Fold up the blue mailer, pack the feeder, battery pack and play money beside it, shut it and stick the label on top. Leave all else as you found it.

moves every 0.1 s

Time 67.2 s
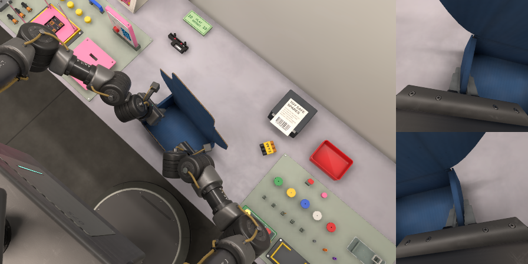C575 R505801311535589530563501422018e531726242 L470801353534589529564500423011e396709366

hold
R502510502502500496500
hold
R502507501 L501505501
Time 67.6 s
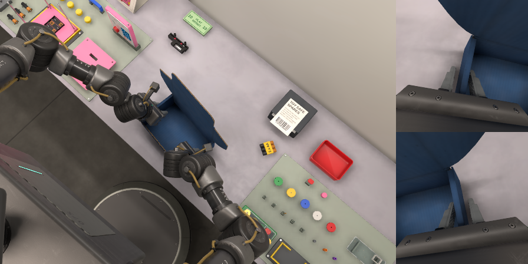C575 R505801310534590529563501422031e531727241 L470801353535589529564500423030e396709366

R498495499 L498492498
R494480496 L494475495
R487460493 L489454495
R484445491503499498500 L485442497502502498500
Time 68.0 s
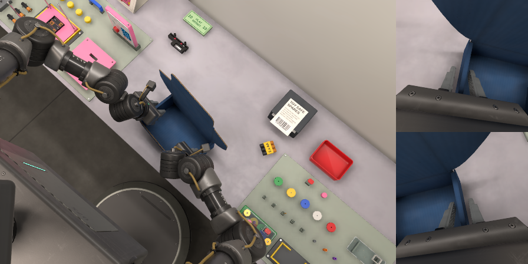C575 R503795309536589529563500422031e526732236 L468792352536588530564500423030e392706369

R487446492500500501500e439533459 L484451509500511501500
R494453495496501504500e431528468 L487467522499520504500
R499460497493502507500e429518486 L489479532498525507500
R501459499490503510500e420510508 L488481543497531508500
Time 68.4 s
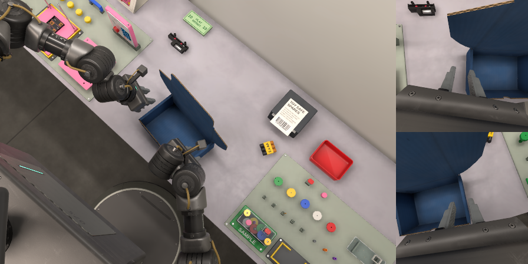C575 R499775306531592526563501422031e498744223 L462777358539590521545502410030e384693377

R502458499488503513500e425500527 L486479553496537509500
R500471497491502511500e453496526 L483478559497540510500
R499488498 L483477560499540511500
L485479556501538511500
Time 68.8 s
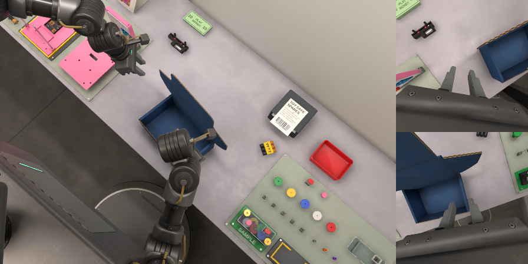C575 R499763306518597514561501420031e478743232 L456768381531595499493501400030e379676384

L489481548501534509500
L493488530500522506500
hold
L497501501500502501500
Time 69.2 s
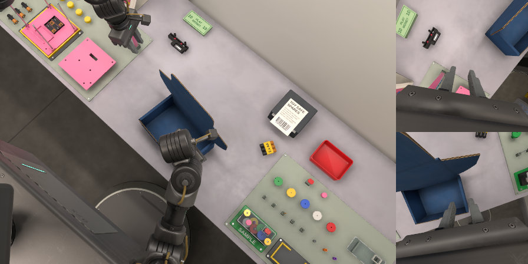C575 R500763306518597514560501420031e478743232 L453763395521597491461500408030e386668386

hold
hold
hold
Re509501498
